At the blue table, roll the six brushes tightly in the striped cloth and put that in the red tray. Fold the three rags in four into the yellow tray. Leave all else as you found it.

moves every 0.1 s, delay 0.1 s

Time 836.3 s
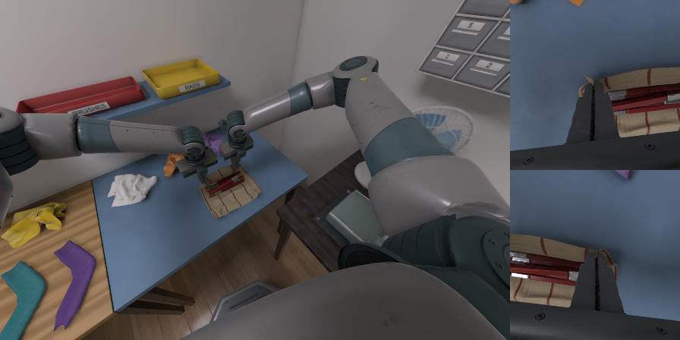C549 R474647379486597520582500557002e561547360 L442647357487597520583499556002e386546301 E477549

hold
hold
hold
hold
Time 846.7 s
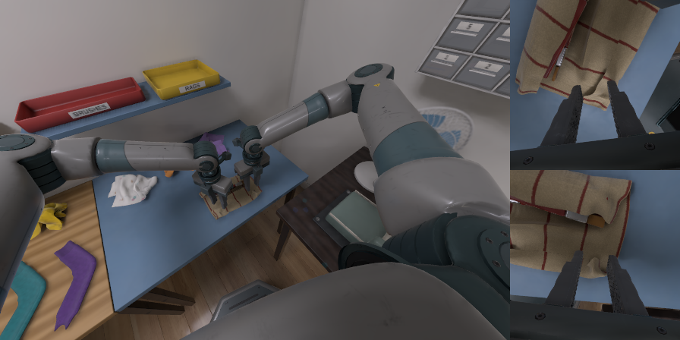C549 R494654355497600504582500557035e571551359 L461654333500600500589500455037e387561301 E477549

R500501498499500499500 L501501498500519500500
R499502498499500499497 L501501497500519500497e503496502
R500502498 L501502497500519500500
R500502498499500499500 L501502497501519500500
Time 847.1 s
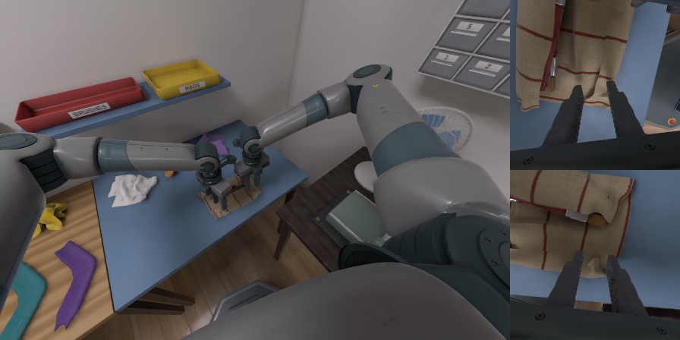C549 R494655355498600502582500557032e571551359 L462655332500600500576500435034e387561301 E477549

R500502497 L501503498501517500500
R500503498499500499500 L501503498500515500500
R500504498 L501503498500511500500
R500504499 L500503498500508500500
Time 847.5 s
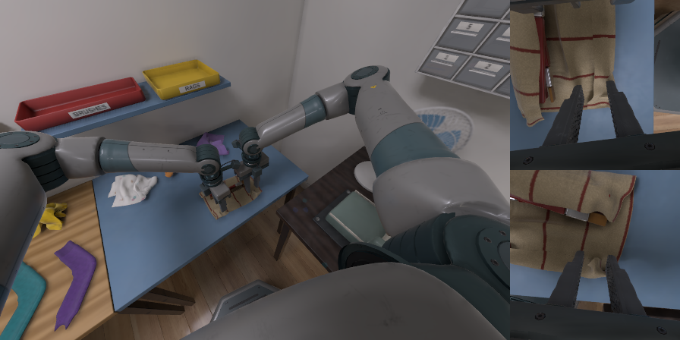C549 R494656354499600501582500557032e570552359 L463656332500600500560500420034e388560302 E477549

R500505499 L500505499
R499506499 L500507499
R499508498 L500509499
R499509498 L499509498
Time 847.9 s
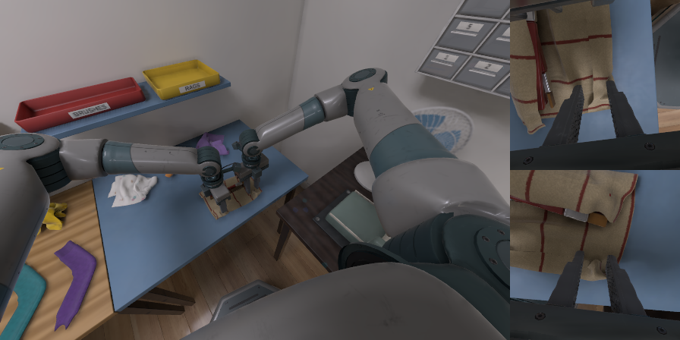C549 R494659354500600501582500557032e569554359 L463658332500600500556500417034e389561302 E477549

R500508499 L499508498
R500507499 L499506499
L500504499
hold
